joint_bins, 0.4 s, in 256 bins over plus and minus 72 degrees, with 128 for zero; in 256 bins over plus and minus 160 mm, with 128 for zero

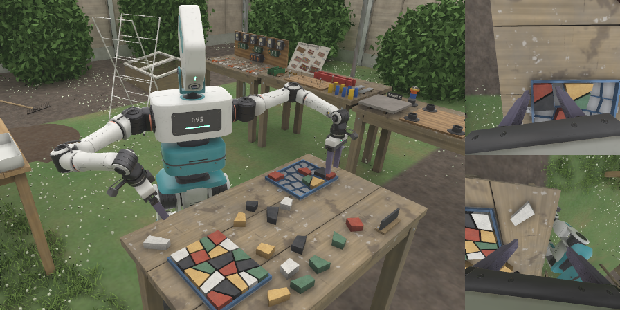R joints 77 55 -66 102 -66 105 -56, 369 -215 149, -36 30 -88, -90 -35 25, 128. L joints 81 115 -88 101 -87 83 15, 222 625 70, 1 0 -100, 49 -87 0, 68. Torso joints 368. Base. Camera 1401 -277 873, -84 29 -47, 32 95 1

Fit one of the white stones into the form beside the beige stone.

136 124 125 131 115 130 104 255 128 128 128 128 128 129 128 135 127 128 128 128
